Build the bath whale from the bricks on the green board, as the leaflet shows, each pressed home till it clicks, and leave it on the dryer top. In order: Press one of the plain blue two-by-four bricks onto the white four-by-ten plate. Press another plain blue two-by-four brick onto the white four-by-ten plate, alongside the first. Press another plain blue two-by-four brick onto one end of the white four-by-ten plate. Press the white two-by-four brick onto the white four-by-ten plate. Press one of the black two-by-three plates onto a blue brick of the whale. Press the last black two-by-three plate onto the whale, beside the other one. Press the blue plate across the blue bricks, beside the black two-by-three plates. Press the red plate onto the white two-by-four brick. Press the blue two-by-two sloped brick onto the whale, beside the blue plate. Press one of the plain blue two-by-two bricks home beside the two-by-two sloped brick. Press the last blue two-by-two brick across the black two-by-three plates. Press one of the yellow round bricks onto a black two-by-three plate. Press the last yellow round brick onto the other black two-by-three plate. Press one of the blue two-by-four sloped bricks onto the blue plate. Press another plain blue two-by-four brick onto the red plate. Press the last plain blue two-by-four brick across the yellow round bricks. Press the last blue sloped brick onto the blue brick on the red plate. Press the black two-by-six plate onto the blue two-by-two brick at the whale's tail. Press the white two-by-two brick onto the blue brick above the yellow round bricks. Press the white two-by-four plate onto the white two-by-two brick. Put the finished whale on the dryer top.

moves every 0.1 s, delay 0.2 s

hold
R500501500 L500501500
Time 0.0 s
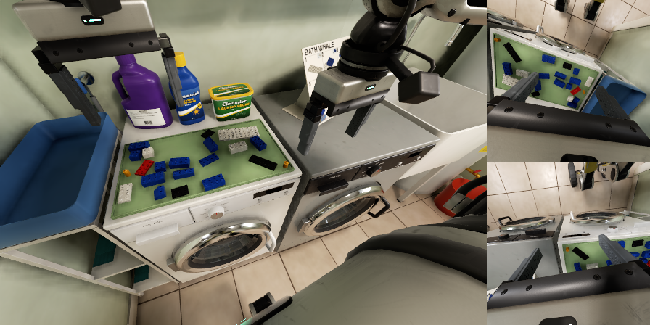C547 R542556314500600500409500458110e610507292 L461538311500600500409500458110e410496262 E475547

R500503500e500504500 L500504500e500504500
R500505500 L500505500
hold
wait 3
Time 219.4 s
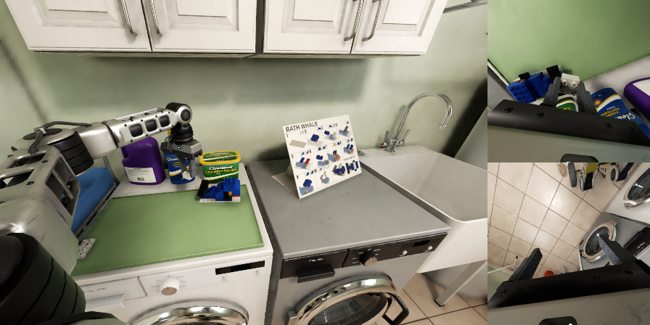C529 R594563231500600500420500560110e608514160 L455587385500600499411500546030e416536323 E536529

L541500509500482499500
L541500509500482500500
L540501508500483500500
L534507507500485500500
L527514506500488500500
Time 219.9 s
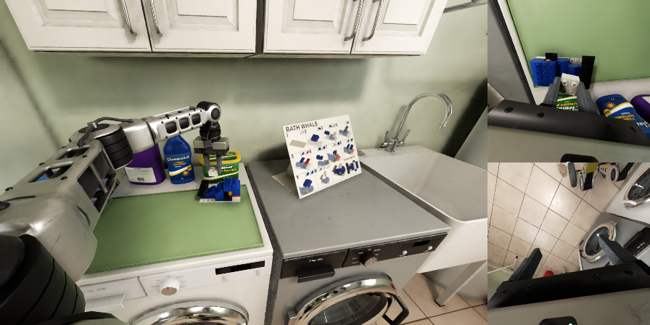C529 R594563231500600500420500560110e608514160 L477587390500600500401500514030e432536332 E536529

L516519503501493500500
L507519501e505504502
L501513500
hold
L500501500
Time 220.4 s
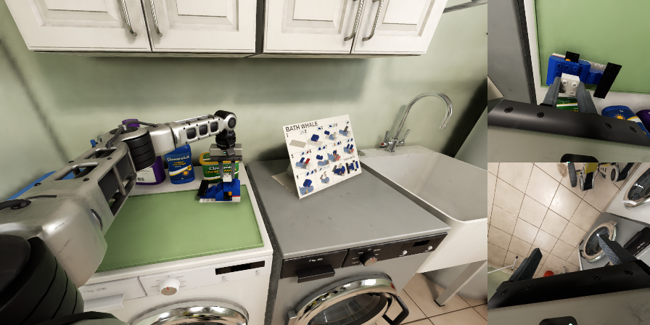C529 R594563231500600500420500560110e608514160 L487595391500600500400500499030e442539335 E536529

hold
hold
L499502500499499500500
L499503500
L500503500
L500502500
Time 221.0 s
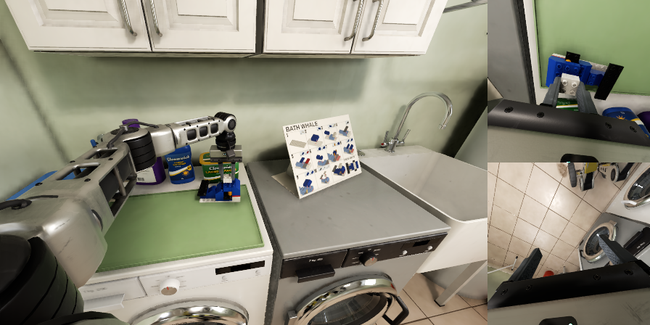C529 R594563231500600500420500560110e608514160 L486596391500600499400500498030e442539335 E536529

L500502500
hold
hold
hold
L500502500
L500505500
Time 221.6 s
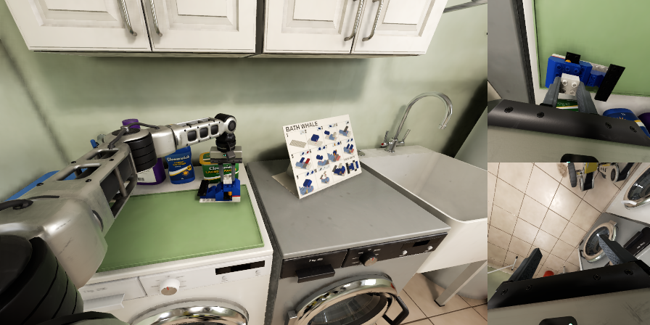C529 R594563231500600500420500560110e608514160 L487597391500600499400500498030e443539335 E536529

L500508500
L500512500
L500512500
hold
L500506500
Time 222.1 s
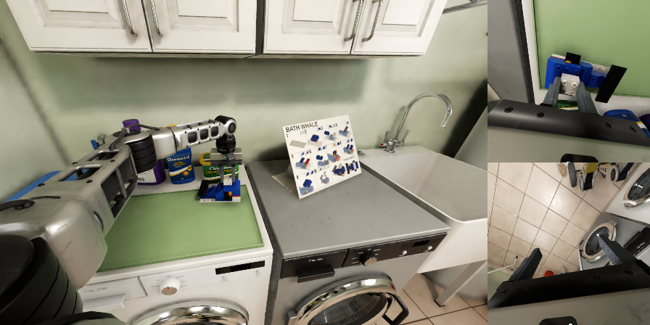C529 R594563231500600500420500560110e608514160 L487598392500600500400500498030e443540335 E536529

L500502500
L500501500
hold
hold
L500501500500500500510
L500501500500500500506
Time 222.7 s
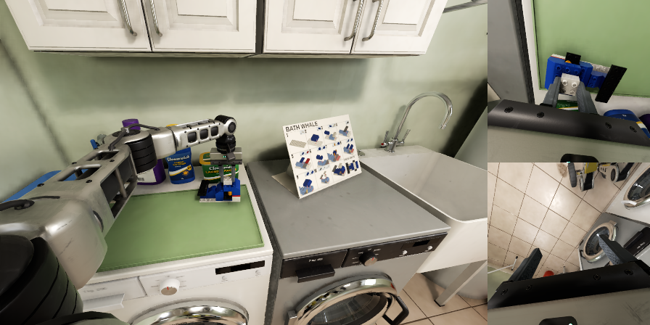C529 R594563231500600500420500560110e608514160 L487598392500600500400500498030e443540335 E536529

hold
hold
hold
hold
L500486500
L497474499500498500500
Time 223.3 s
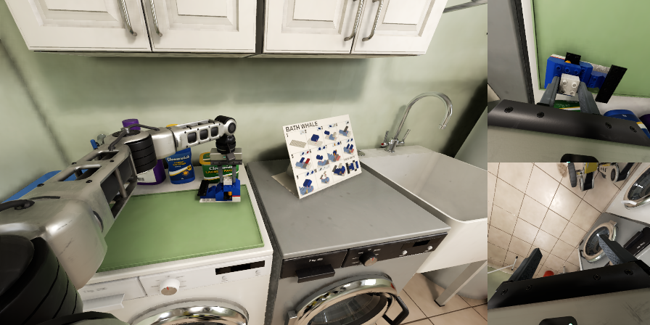C529 R594563231500600500420500560110e608514160 L487598392500600500400500498036e442540335 E536529

L484477491500492500500
L470489482500486500539
L462497478500482500500
L461499477500481500500
L462500477499481500500e460498481
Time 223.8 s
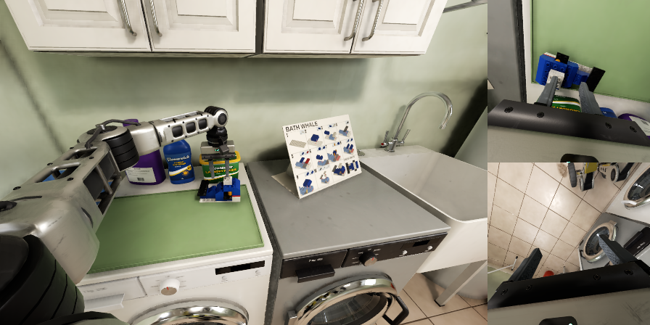C529 R594563231500600500420500560110e608514160 L478590387500600500401500484057e434537332 E536529

L462500477499482500500e463497479
L462500478499482500500e465498476
L461500478500481500500
L461500477500481500500
L461500477499481500500
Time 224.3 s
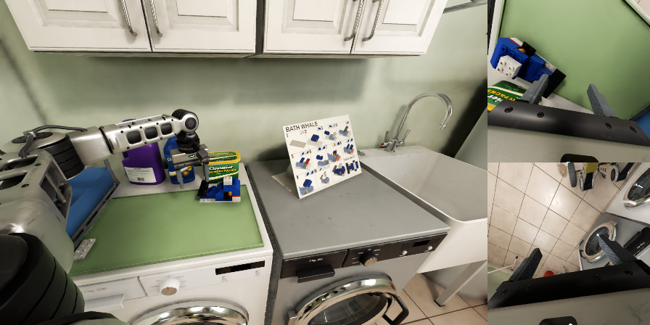C529 R594563231500600500420500560110e608514160 L457590375500600500413500451075e412537321 E536529

L462500477499482500500
L462500478499482500500
L462500478500481500500
L462500477500481500500e479500467
L461500477500482500500e481501466
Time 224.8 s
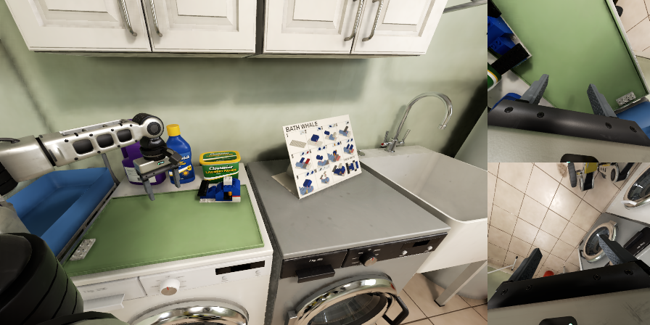C529 R594563231500600500420500560110e608514160 L437590363500600500435500424075e397536305 E536529

L461500478499482500500e484502467
L462500478499481500500e486501467
L462501477500481501500e489501467
L462500477500481501500
L461500477500482500500
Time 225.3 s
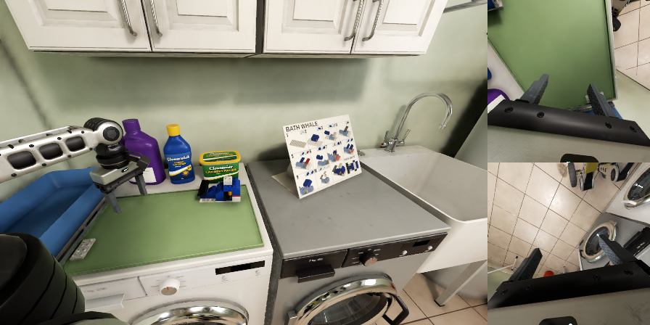C529 R594563231500600500420500560110e608514160 L416590351500600500465500406075e387537287 E536529

L461500478500482500500
L461501478499481500500
L462504478499481500500e497502473
L464511479500482500500e498504475
Re500499500 L473526484500487500500e499506482
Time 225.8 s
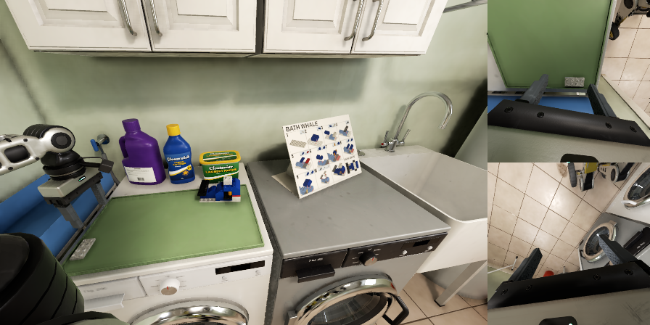C529 R594563231500600500420500560110e608514160 L395590339500600500499500400075e383536270 E536529

Re500499500 L485539491500493500500e500507492
L494538497500497501500e500506498
L498529499e500505501
L500516500e501504502
L500506500
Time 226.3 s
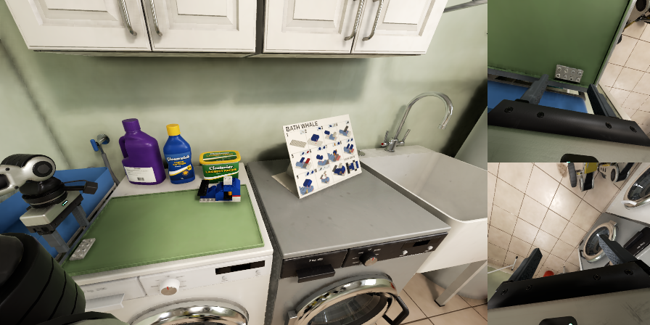C529 R594563231500600500420500560110e608513160 L385605333500600500516500401075e383538262 E536529

hold
hold
hold
hold
L500507500
L500515500
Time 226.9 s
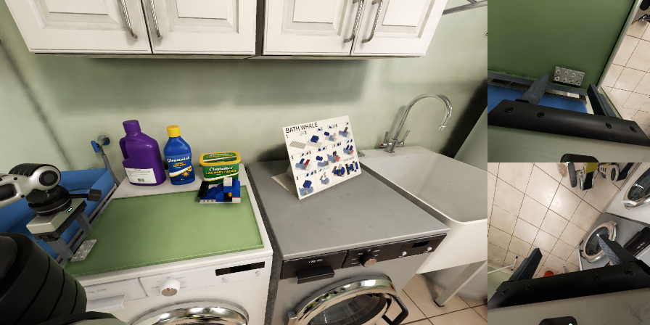C529 R594564231500600500420500560110e608514160 L385610333500600500516500401075e383541263 E536529

L500519500
L500518500
L500512500
L500506500
hold
